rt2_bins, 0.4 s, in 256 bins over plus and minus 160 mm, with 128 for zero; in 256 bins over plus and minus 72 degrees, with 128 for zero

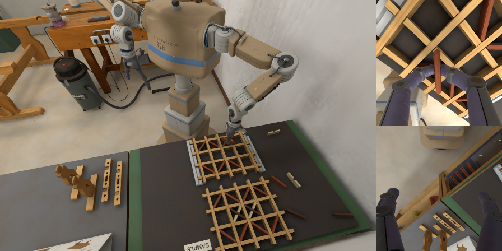R 345 -23 339, 0 0 -100, 0 100 0, 126, tips 0 -74 146, 0 74 147. L 253 481 87, 4 1 -100, 100 6 4, 3, tips 0 7 145, 0 -12 145. Base. Camera 777 601 881, -49 -37 -79, -56 83 -4

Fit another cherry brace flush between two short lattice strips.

0 128 128 128 128 128 128 0 128 128 128 128 128 128 85 154 118 127 130 123 255 128 128 128 128 128 128 128 128 128
